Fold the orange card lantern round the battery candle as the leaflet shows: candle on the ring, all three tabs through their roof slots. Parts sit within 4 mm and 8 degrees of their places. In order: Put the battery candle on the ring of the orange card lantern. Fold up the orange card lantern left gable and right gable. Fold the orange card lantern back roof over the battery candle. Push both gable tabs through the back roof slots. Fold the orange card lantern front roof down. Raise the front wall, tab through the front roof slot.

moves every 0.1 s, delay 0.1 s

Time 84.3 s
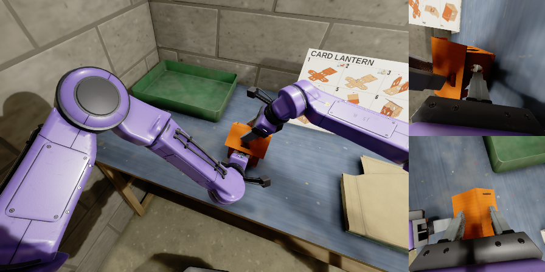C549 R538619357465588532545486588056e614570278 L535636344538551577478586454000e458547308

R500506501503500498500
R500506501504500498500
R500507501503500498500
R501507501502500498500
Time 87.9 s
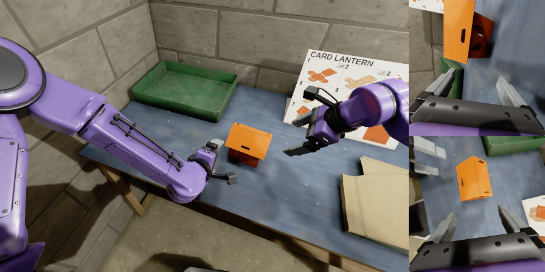C549 R564604338467587536544481588094e631568250 L511628339537557573474582449094e435534302

done
